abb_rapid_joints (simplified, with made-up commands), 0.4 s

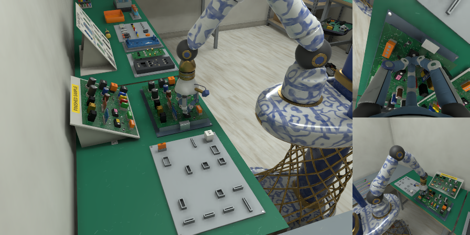R joints 7 33 -2 112 3 35 -21, 484 -65 53, 1 1 -100, 99 16 1, 0, tips 0 -6 146, 6 4 146, -6 4 146. Torso joints 534. Base. Camera 632 792 697, -10 -78 -62, -99 14 -2
MoveAbsJ [7.0,33.5,-2.3,111.9,2.8,34.5,-20.5], v10, fine, tool0;
g_MoveTo 0.0;
Set_thumb [0.0,-5.9,146.0];
Set_index [6.0,4.2,146.0];
Set_middle [-5.8,4.2,145.9];
Set_torso [534.4];
Set_base [0.0,0.0,0.0];

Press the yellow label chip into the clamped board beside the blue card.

MoveAbsJ [7.0,28.1,-2.4,111.6,2.4,40.1,-20.3], v100, fine, tool0;
g_MoveTo 30.6;
Set_thumb [0.0,-27.8,146.4];
Set_index [24.7,14.0,146.3];
Set_middle [-24.5,14.1,146.3];
Set_base [0.2,0.1,0.0];
